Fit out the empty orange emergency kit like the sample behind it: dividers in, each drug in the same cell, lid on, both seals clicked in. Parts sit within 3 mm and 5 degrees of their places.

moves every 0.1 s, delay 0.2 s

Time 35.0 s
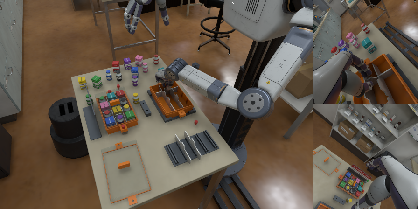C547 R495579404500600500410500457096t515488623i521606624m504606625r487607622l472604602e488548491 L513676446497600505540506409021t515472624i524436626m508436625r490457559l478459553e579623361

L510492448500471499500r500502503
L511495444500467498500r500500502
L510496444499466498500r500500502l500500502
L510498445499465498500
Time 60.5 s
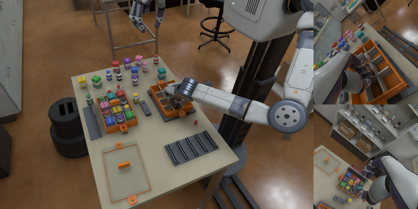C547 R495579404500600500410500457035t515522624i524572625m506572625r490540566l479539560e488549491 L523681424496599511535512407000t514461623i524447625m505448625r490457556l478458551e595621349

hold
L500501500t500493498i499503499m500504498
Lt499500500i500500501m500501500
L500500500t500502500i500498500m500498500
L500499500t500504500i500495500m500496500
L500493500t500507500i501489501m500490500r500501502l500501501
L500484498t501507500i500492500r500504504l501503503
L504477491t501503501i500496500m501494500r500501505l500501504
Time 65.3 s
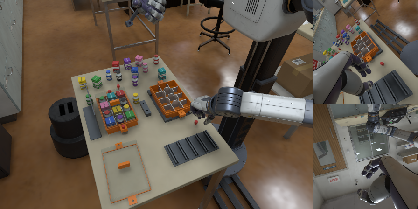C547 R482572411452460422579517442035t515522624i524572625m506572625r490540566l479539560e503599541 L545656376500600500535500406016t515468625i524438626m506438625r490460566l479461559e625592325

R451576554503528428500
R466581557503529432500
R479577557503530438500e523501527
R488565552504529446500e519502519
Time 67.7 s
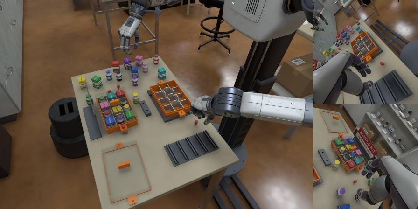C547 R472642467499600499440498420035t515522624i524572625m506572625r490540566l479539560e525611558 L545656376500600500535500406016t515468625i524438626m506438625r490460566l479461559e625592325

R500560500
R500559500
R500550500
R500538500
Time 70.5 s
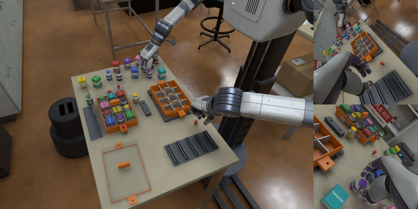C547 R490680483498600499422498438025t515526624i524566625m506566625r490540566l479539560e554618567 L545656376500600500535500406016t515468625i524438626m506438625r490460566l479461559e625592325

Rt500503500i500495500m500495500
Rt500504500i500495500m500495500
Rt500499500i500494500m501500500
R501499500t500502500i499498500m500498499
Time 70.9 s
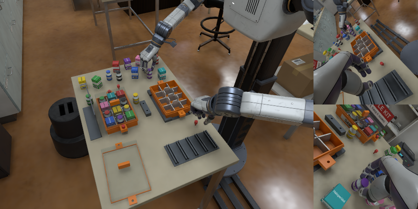C547 R490681483498600499422498438017t515528624i524560626m506561626r490540566l479539560e555619567 L545656376500600500535500406016t515468625i524438626m506438625r490460566l479461559e625592325

R502490498t500509498i499497499m500496498r500500499l500500498
R504479493500501500500t501513497i499497498m500495498r500500497
R512472477500503500500t501510497l501500497
R522471460501505501500t501510497i499495498m500495498r500500497
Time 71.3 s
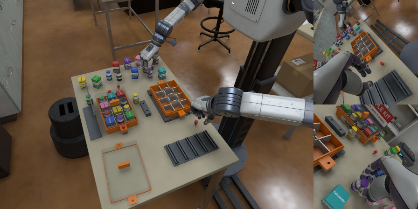C547 R491677482498600499422498438015t515529624i524559626m506560625r490540565l479539559e554618567 L545656376500600500535500406016t515468625i524438626m506438625r490460566l479461559e625592325

R529475448501507502500i499494498r500500497l501501497
R532479442501508502500t501511497m499494497
R533483440501508502500t501512497i499493498m499493497r500500497l500500498
R533486440502507502500t501513496r500500497l500500498
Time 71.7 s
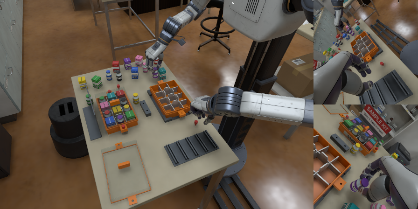C547 R502667463497600500416497445015t515530624i524559626m506560625r490540561l479540555e558633551 L545656376500600500535500406016t515468625i524438626m506438625r490460566l479461559e625592325

R533489440502507502500l500500498
R533491440501507502500r500501497l500501498e512520430
R533494441501507502500i498493497l500501498e500512438
R531498444501506502500e500506443
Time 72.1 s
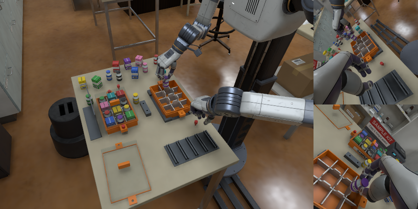C547 R515662438494600503411496454014t515530624i524559626m506560625r490540558l479540553e563645522 L545656376500600500535500406016t515468625i524438626m506438625r490460566l479461559e625592325

R524504456501504501500e505502457
R517508470500502500500r499502499l500501499e508500473
R509507485
hold
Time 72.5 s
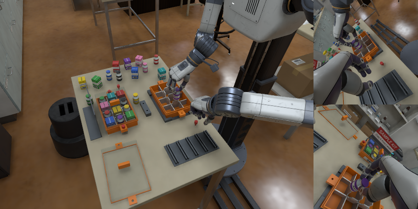C547 R525663419492600505408495460014t515530624i524559625m506560625r490541557l478541551e564647504 L545656376500600500535500406016t515468625i524438625m506438625r490460566l479461559e625592325

hold
L500500500
hold
R500508500500500501500
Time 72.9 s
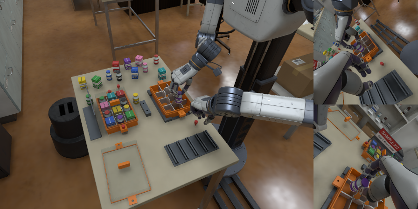C547 R525663418492600504408495460014t515530624i524559625m506560625r490542556l478542551e564647503 L545656376500600500535500406016t515468625i524438626m506438625r490460566l479461559e625592325

R500520500501500503500
R500529500
R500531500501500502500
R500526500
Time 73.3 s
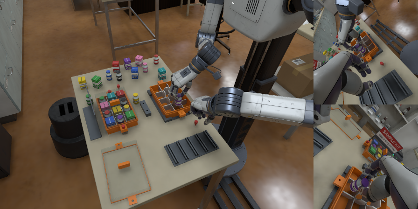C547 R525670418490599505409493460014t515530624i524559625m506560625r490542556l478542551e565647505 L545656376500600500535500406016t515468625i524438626m506438625r490460566l479461559e625592325

R500519500500500500500
R500511500
hold
R500501501
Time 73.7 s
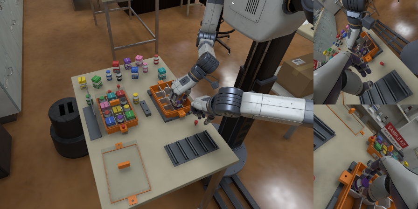C547 R525678418489599506409492460014t515530624i524559625m506560625r490542556l478542551e566647507 L545656376500600500535500406016t515468625i524438626m506438625r490460566l479461559e625592325

hold
hold
Rt501510498i499495499m500495498
Rt500503499i500498499m500498499
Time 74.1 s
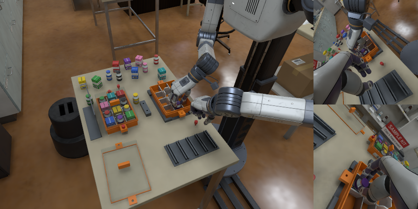C547 R525679418489599506409492460014t515530624i524559625m506560625r490542556l478542551e566647507 L545656376500600500535500406016t515468625i524438626m506438625r490460566l479461559e625592325

Rt500499500i500501500m500501500
R500501500t500497500i500503500m500503500
Rt500495500i500505500m500505500
Rt500491500i500512500m500512500r500500503l500498504
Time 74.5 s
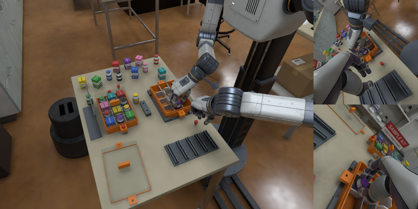C547 R525679418489599506409492460018t515528624i524561625m506561625r490542556l478542551e566647507 L545656376500600500535500406016t515468625i524438626m506438625r490460566l479461559e625592325

Rt500495500i500510500m500510500r500499504l500499503
Rm500506500r500498507l501498506
Rr500499504
Rr500500504l500500503
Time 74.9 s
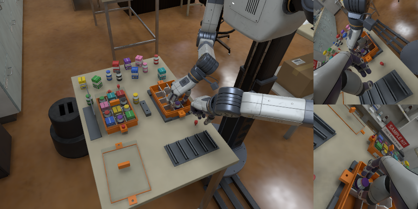C547 R525679418489599506409492460035t515521624i524572625m506572625r490541560l478540555e566647507 L545656376500600500535500406016t515468625i524438626m506438625r490460566l479461559e625592325

Rr500500502l500500502
Rr500500502
R500498500r500500502
R500491500l501500501
R498484501r500499501e495500498
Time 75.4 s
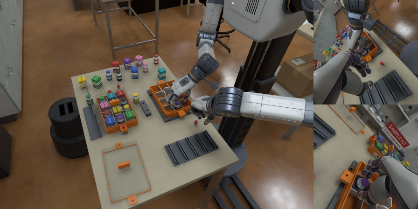C547 R525679418489599506409492460036t515522624i524572625m506572625r490541565l478539559e566647507 L545656376500600500535500406016t515468625i524438625m506438625r490460566l479461559e625592325

R490482506500498500500e488500504
R478484514500495500500e481498513
R462488524500489499500e470494530
R451492532500482498500e457488544
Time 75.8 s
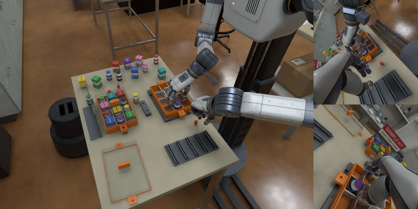C547 R521672421489599506410492457035t515522624i524572625m506572625r490540566l479539559e562647509 L545656376500600500535500406016t515468625i524438626m506438625r490460566l479461559e625592325

R444495537500476497500
R442496538500473497500
R442497538500473497500
R443499538500473497500
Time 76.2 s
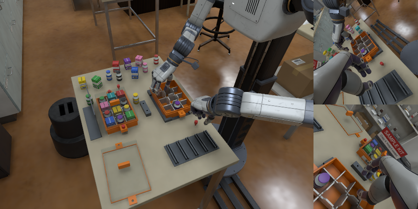C547 R500670435491600503427495432035t515522624i524572625m506572625r490540566l479539559e543639529 L545656376500600500535500406016t515468625i524438626m506438625r490460566l479461559e625592325

R443500537500473497500
R442500537500473497500
R442501538499474497500
R441502539499474497500
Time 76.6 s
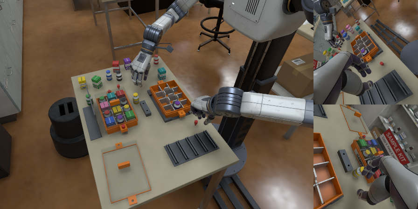C547 R478670450494600501458499409035t515522624i524572625m506572625r490540566l479539559e525621546 L545656376500600500535500406016t515468625i524438626m506438625r490460566l479461559e625592325

R440503539500473497500
R442504537500474497500
R447505532499477498500
R452506530499481499500
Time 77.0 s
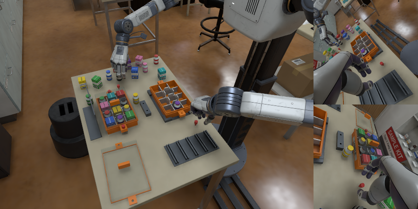C547 R454671466498600500493500400035t515522624i524572625m506572625r490540566l479539559e513610544 L545656376500600500535500406016t515468625i524438626m506438625r490460566l479461559e625592325

R460508526500486499500
R469512521
R481511513501497500500
R492506506
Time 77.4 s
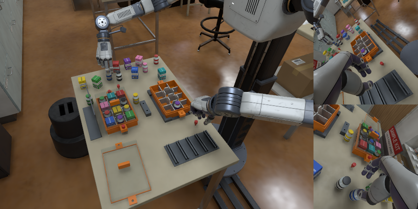C547 R437674477501600498513498401035t515522624i524572625m506572625r490540566l479539559e503608530 L545656376500600500535500406016t515468625i524438626m506438625r490460566l479461559e625592325

hold
R500501501
hold
hold
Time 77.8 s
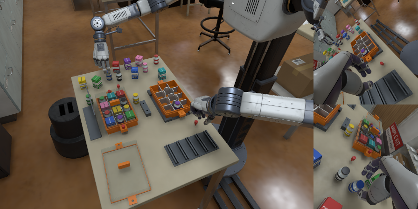C547 R435675478500600498514498401035t515522624i524572625m506572625r490540566l479539559e502607527 L545656376500600500535500406016t515468625i524438626m506438625r490460566l479461559e625592325

R500504500t500504500i500495500m500495500
R501508500
R501510500t500504500i500495500m500495500
R500510501t500503500i500495500m500495500
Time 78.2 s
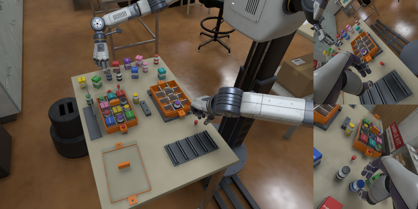C547 R435677478500600499514498401029t515524624i524569625m506568625r490540566l479539559e502607526 L545656376500600500535500406016t515468625i524438626m506438625r490460566l479461559e625592325

R500507500t500503500i500495500m500495500
Rt500503500i500495500m500495500
R500501500t500503500i500495500m500495500
Rt500504500i500495500m500495500
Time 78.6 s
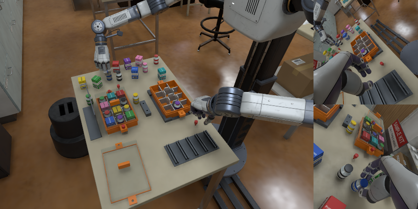C547 R435680478500600499514498401020t515528624i524563626m506562625r490540566l479539559e502608524 L545656376500600500535500406016t515468625i524438626m506438625r490460566l479461559e625592325

Rt500499500i500494500m500498500
Rt499500500i500498500
Rt500506499i499498499m500497499
R500498500t501513497i499497498m500496498r500500497l500500497
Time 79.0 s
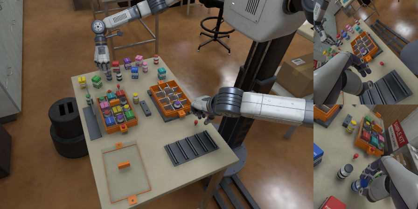C547 R435680478500600499514499401017t515527624i524558626m506560626r490540566l479539559e502608524 L545656376500600500535500406016t515468625i524438626m506438625r490460566l479461559e625592325

R500489500l501500497
R501477500i499494498m500495498r500500497
R506467497500499500500m500494498r500500497l501501498
R515462493l500500498
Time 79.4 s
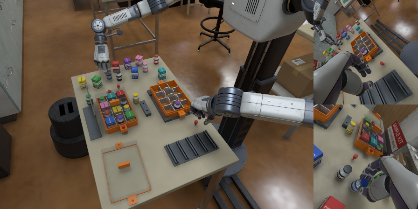C547 R435676478500600499514499401015t515530624i524559625m506560625r490540563l479539557e502607527 L545656376500600500535500406016t515468625i524438626m506438625r490460566l479461559e625592325

R532465486499497500500r500500497l500500498
R547472479499495499500t501512497m500494497r500501497l500500498
R556480475499494499500t501513496i499493498m500493497l500501498
R559486473498494499500t501515496r500501497l500501498e515501524
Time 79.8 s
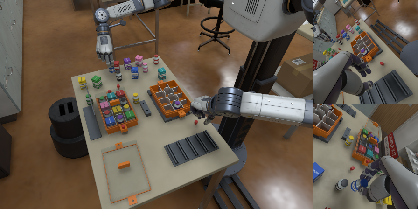C547 R447662473500600498518498402014t515530624i524559625m506559626r490540560l479540554e507607540 L545656376500600500535500406016t515468625i524438626m506438625r490460566l479461559e625592325

R560491472498494499500i498493498l500501498
R561494472499494499500t502515496m499492497r500501498
R561497472499494499500l500501499
R561499472498494499500
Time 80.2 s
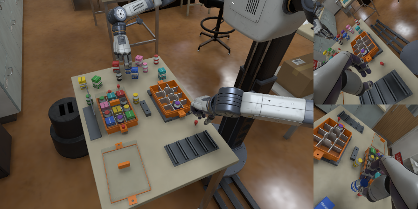C547 R471657462500600497526497404014t515530624i524559626m506559626r490541557l478541552e513607548 L545656376500600500535500406016t515468625i524438626m506438625r490460566l479461559e625592325

R561501472498493499500i499492497r500502499
R561502472499493499500
R559505473499494499500
R556508474499495499500
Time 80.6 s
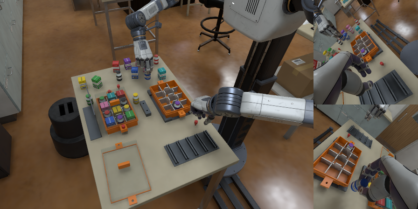C547 R496657450501600496535496406014t516530624i524558626m506559626r490543556l478542551e516612548 L545656376500600500535500406016t515468625i524438626m506438625r490460566l479461559e625592325

R545511480
R531513486
R515510493
hold
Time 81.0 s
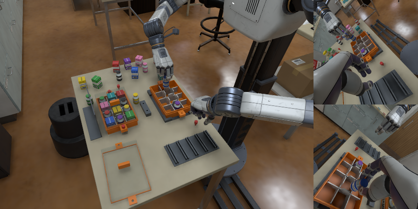C547 R514662441502600495539495408014t516530624i524558625m506559626r490543556l478542551e519618544 L545656376500600500535500406016t515468625i524438626m506438625r490460566l479461559e625592325

Rt500512496i498494498m500494497
hold
hold
R500512500501500501500t501513497i499494498
